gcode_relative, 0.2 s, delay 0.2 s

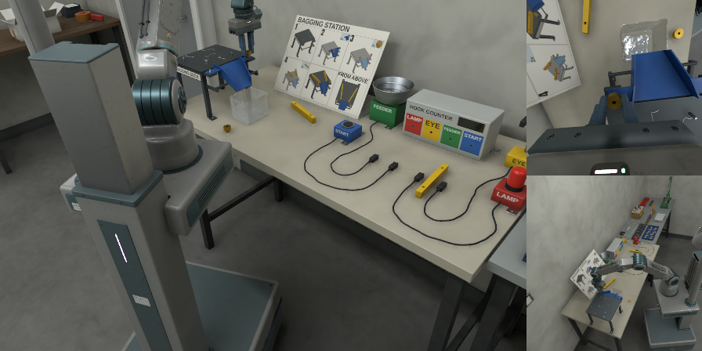R 646 -2 204, 1 0 -100, -86 51 -1, 24. Base. Camera -704 -567 684, 76 31 -58, 33 -94 -7

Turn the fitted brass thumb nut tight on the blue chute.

G91 G1 X-0.6 Y0.5 Z-0.1 A0.0 B0.0 C-24.0 S0.4
